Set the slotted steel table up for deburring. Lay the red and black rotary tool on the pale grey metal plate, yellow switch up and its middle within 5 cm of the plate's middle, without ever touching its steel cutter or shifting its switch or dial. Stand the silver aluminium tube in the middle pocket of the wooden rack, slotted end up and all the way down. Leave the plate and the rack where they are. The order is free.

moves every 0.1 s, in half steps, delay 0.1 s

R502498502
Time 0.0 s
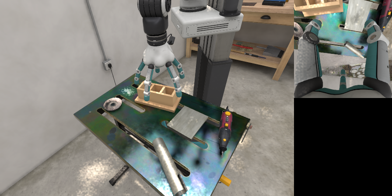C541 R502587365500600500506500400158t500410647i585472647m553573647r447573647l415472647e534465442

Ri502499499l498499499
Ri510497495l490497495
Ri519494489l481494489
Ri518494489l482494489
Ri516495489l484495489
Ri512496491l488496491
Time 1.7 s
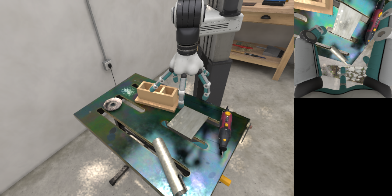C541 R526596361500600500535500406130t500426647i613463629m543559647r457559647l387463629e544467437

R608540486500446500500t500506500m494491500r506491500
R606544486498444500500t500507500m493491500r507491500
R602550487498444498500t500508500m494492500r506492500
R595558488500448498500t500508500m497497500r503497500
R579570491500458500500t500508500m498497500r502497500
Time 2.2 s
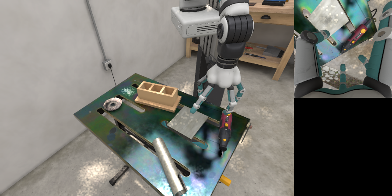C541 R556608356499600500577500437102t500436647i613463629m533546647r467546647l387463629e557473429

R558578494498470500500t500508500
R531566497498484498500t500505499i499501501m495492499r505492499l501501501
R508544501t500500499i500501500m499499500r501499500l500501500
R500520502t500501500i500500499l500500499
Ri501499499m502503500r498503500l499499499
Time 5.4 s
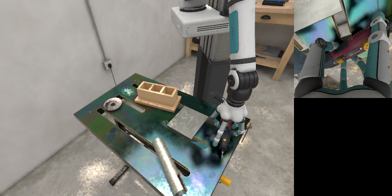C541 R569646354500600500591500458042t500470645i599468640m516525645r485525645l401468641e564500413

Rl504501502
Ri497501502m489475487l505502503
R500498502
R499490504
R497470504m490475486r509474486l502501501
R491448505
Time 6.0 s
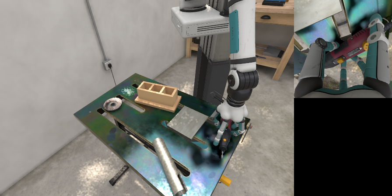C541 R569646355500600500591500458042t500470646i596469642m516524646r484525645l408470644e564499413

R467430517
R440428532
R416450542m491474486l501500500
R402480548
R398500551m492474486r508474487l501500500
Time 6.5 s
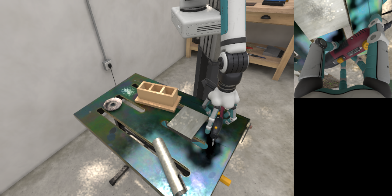C541 R557632360500600499591500458042t500470646i596469643m516524646r484524645l410471645e557485420

R402508550
R420526541
R442544529
R471546517
R490534508
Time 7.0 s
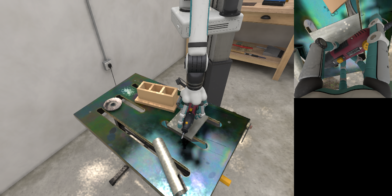C541 R534638372501600500591499458042t500470646i596469643m516524646r484524646l411471645e543486421

R500520502m493474486r508475487
R500508500500500502500
R502502502
hold
Rt500532481m494474487r507475487
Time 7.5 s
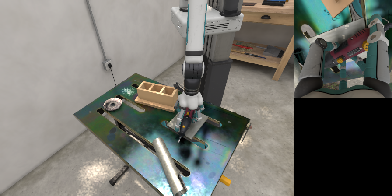C541 R532644372500600500591500458042t500470646i596469643m516524645r484524646l411471645e542490419

hold
hold
R500496502
Rm495474487r506475488
hold
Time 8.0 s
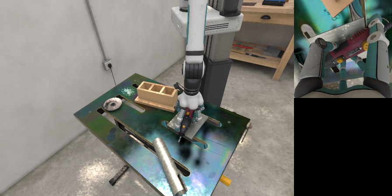C541 R532644372500600500591500458042t500469646i596469643m516524646r484524646l411471645e542490419

hold
R500496502
Rm496474488r505474488
hold
hold
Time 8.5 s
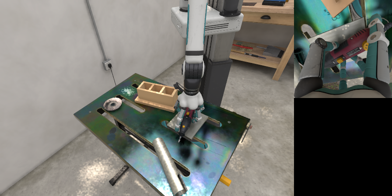C541 R532644372500600500591500458042t500469646i596469643m516524646r484524646l411471645e542490419

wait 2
Rm497473487r504474488
hold
R500498502t500527485m496479490r506479490
Rt500511495m498492497r502492497
Rt500499500m500500501r499500500
Rm501500500r499500500
Rm501500500r499500500
Rt500500499m501500500r499500500
Rt500498500m502502500r498502500
Rt500494500i505498497m506506500r494506500l493498497
Rt500490500i509497493m509510499r491510500l487496492
Rt500493500m507507500r494507500l485495490
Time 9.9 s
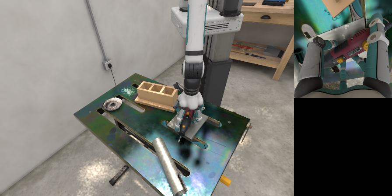C541 R532644372500600500591500458056t500463646i599468641m520529646r480529646l407470644e542490419

Ri510497491m503504500l487496491
Ri511496490l488496491
hold
Rl495498496
R502496502
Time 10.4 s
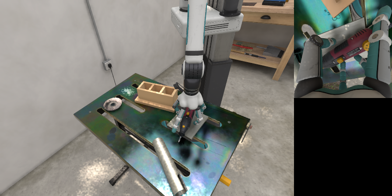C541 R532644372500600500591500458069t500458646i607465634m525535646r475535646l389464631e542490419

R502482502
R502464502i505499495
R500440502
R500426502
R500438502
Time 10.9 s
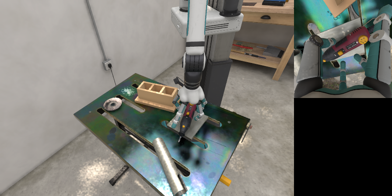C541 R532634373500600500591500458069t500458646i608465634m525535646r475535646l387463629e542484422

R502460502
R502480500
R500492500
hold
R500498502
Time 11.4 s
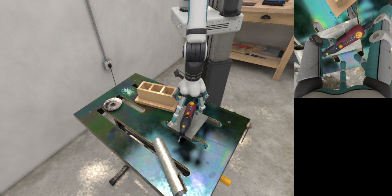C541 R532627372500600500591500458069t500458646i608465633m525535646r475535646l387463629e543478427

hold
hold
R502498502
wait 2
Rt500493500i506498494m504505500r496505500l496499495
Ri496501504
Rt500495500i494502505l496499495
Ri484505511l495498494
Ri483505511
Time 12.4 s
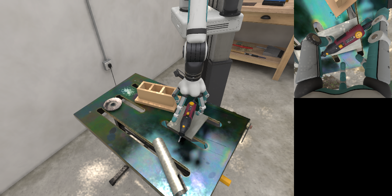C541 R533627372500600500591500458081t500451646i603467638m528539646r471539646l387463629e543478427

Ri483505510
Ri482506508
Ri482506507
Ri481506506
Ri481506504
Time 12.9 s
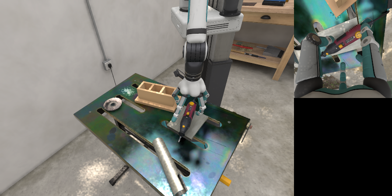C541 R533627372500600500591500458081t500451646i575476653m528539646r471539646l386462628e543478427

Ri481506503
Ri481506502
R500498500i481506500
R497492495i481506499
R492486486500498500500i481506498
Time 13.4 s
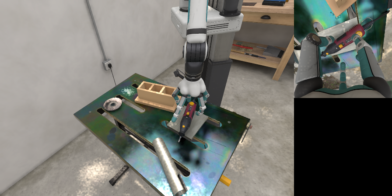C541 R533626372500600500591500458081t500451646i545485656m528539646r471539646l386462628e543478427

R485478471500494500500i481506496
R477474455500488502500i481506495
R473476445498480502500i482506494
R471482442498474502500i482506493
R470486440497472504500i483506492
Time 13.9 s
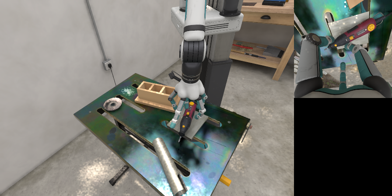C541 R527621361499600499595501469081t500451646i517494650m528539646r471539646l386462628e542479426

R468488440495472503500i484506491
R468492440495470503500i484505489
R470494440497470504500i485505489
R470496438497470504500i486504488
R470498438495470503500i488504488
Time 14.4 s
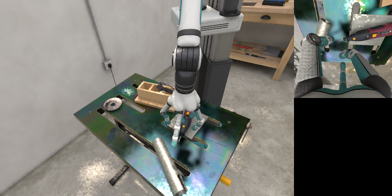C541 R518619344497600497600503496081t500451646i493502636m528539646r471539646l386462627e539487421

R468500440495472503500i492503490
R468502440495472503500i495502492
R470504440495472503500i497501493
R472508440497474504500i497501494
R473518445498480502500i498500494
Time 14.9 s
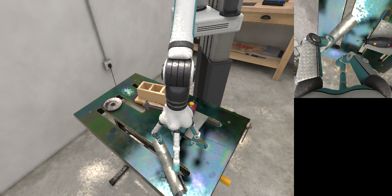C541 R510620326496600493597506523081t500451646i482506621m528539646r471539646l386462627e535501415

R477526455498488502500i498500494
R486526475498494502500i499500494
R495520491i499500494
R500510500i499500494
Ri499500494
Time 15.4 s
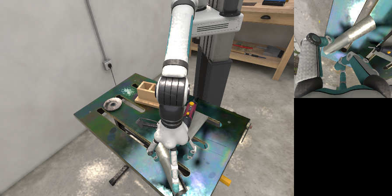C541 R505627318496600492595507531081t500451646i479506612m528539646r471539646l386462627e533517411

Ri500500494
Ri500500494
R502500502i500500494
R500510500i500500494
R500524500i501500494
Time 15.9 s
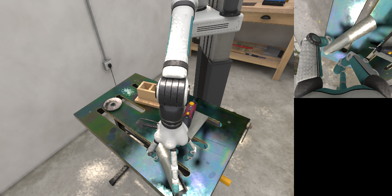C541 R505627317495600491595507531081t500451646i479506602m528539646r471539646l386462627e533518411

R498546500i501500494
R498560498i501500494
R498560498498500500500
R498548498
R498534500
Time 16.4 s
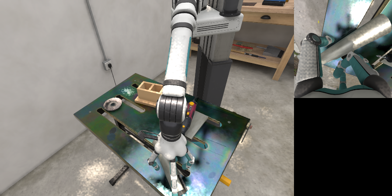C541 R504641316496600491595507531081t500451646i480506594m528539646r471539646l386462627e533531410

R500524502
R502514502
R502506502
R502502502
hold
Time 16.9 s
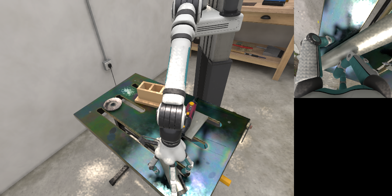C541 R504647315496599491595507531081t500451646i480506593m528539646r471539646l386462627e532539410

hold
hold
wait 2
R503496507
hold
R501494504
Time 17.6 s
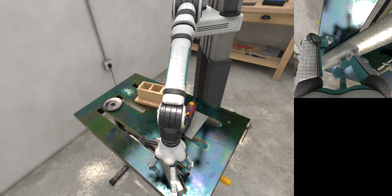C541 R504647316496599491595507531081t500451646i480506593m528539646r471539646l386462627e532539410

hold
hold
Rt500511500m494491500r507491500
Rt500510505m496494503r505494503
Rt500514503m495493502r506493502
